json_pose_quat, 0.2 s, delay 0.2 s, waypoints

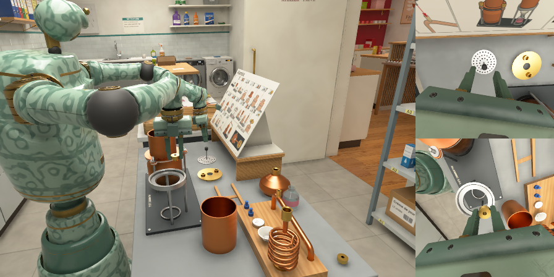R 410 -210 232, -1 0 -100, 99 -11 -1, 25. L 592 195 120, 15 -4 -99, -26 -96 0, 40. Base. Camera 355 -977 582, 19 91 -36, 98 -22 -3
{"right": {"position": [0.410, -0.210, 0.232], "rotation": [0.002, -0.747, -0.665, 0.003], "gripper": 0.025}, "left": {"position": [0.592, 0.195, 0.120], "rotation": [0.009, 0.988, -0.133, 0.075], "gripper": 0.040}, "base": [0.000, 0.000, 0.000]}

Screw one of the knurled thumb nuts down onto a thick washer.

{"right": {"position": [0.363, -0.079, 0.213], "rotation": [0.001, -0.790, -0.613, -0.001], "gripper": 0.000}, "left": {"position": [0.592, 0.194, 0.121]}, "base": [0.000, 0.001, 0.000]}
